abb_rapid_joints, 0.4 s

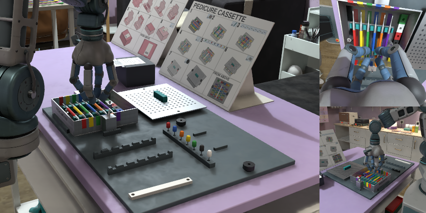R joints 59 -96 8 114 0 57 75, 415 58 94, 0 0 -100, 78 -62 0, 26, tips 0 -22 159, 22 0 159, 0 22 158, -22 0 158. Torso joints 552. Base. Camera -19 -1006 544, 48 79 -39, 86 -51 2
MoveAbsJ [58.9,-95.7,8.2,114.3,0.2,57.3,75.2], vmax, fine, tool0;
g_MoveTo 25.5;
Set_thumb [0.0,-22.3,158.6];
Set_index [22.0,0.0,158.5];
Set_middle [0.0,22.2,158.3];
Set_ring [-21.6,0.0,157.8];
Set_torso [552.4];
Set_base [0.0,0.0,0.0];

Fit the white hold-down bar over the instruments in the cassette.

MoveAbsJ [66.3,-90.0,3.0,118.5,0.2,58.8,44.5], vmax, fine, tool0;
g_MoveTo 32.0;
Set_thumb [0.0,-25.7,157.5];
Set_index [25.3,0.0,158.0];
Set_middle [0.0,25.4,157.7];
Set_ring [-25.7,0.0,157.3];
Set_base [0.1,0.0,0.0];
